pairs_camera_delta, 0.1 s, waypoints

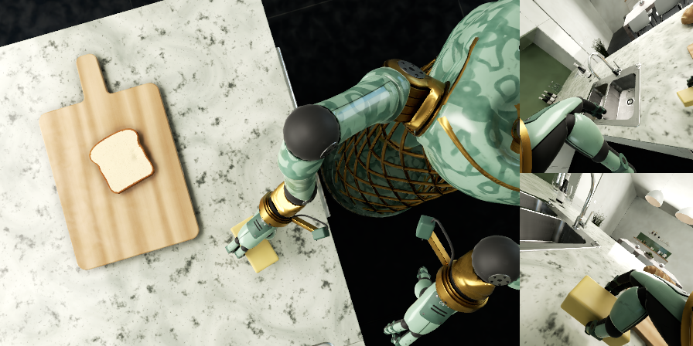R -11 136 1059, 0 31 95, -86 48 -16, 49, tips 13 8 105, 18 69 105, 3 70 105. L 215 189 800, 0 6 100, 48 -88 5, 81, tips 13 10 103, 18 -89 104, 3 -89 105. Camera 2053, 0 -6 -100

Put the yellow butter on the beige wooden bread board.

R: position x=-74 y=-23 z=+0 rotation rx=+0.0 ry=-0.1 rz=+5.7 grip=-14 thumb thumb_x=+0 thumb_y=+9 thumb_z=+0 index index_x=+0 index_y=-5 index_z=+0 middle middle_x=+0 middle_y=-3 middle_z=-1 | L: position x=+1 y=+0 z=+0 rotation rx=+0.0 ry=-0.1 rz=+0.0
